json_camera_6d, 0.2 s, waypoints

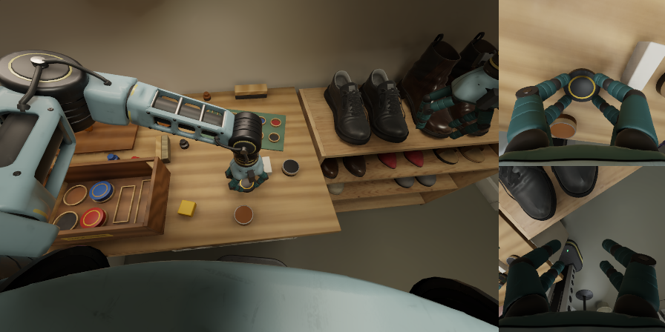R 451 -101 464, 0 50 87, 92 35 -20, 57, tips 19 -37 130, 19 36 131, -19 36 131, -19 -36 131. L -8 46 584, 0 50 87, 95 -26 15, 31, tips 19 23 130, 19 -24 130, -19 -24 130, -19 24 130. Base. Camera 1348, 0 -50 -87
{"right": {"position": [0.451, -0.101, 0.464], "rotation": [0.401, -0.792, 0.460, 0.916, 0.348, -0.200], "gripper": 0.057, "thumb": [0.019, -0.037, 0.130], "index": [0.019, 0.036, 0.131], "middle": [-0.019, 0.036, 0.131], "ring": [-0.019, -0.036, 0.131]}, "left": {"position": [-0.008, 0.046, 0.584], "rotation": [-0.298, -0.828, 0.475, 0.955, -0.258, 0.150], "gripper": 0.031, "thumb": [0.019, 0.023, 0.130], "index": [0.019, -0.024, 0.130], "middle": [-0.019, -0.024, 0.130], "ring": [-0.019, 0.024, 0.130]}, "base": [0.000, 0.000, 0.000]}

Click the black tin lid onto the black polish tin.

{"right": {"position": [0.451, -0.101, 0.464], "rotation": [0.403, -0.784, 0.472, 0.915, 0.345, -0.208], "gripper": 0.057, "thumb": [0.019, -0.037, 0.130], "index": [0.019, 0.037, 0.131], "middle": [-0.019, 0.036, 0.131], "ring": [-0.019, -0.037, 0.131]}, "left": {"position": [-0.008, 0.043, 0.580], "rotation": [-0.299, -0.824, 0.482, 0.954, -0.261, 0.145], "gripper": 0.016, "thumb": [0.018, 0.012, 0.128], "index": [0.019, -0.006, 0.125], "middle": [-0.019, -0.007, 0.125], "ring": [-0.019, 0.007, 0.125]}, "base": [0.000, 0.000, 0.000]}
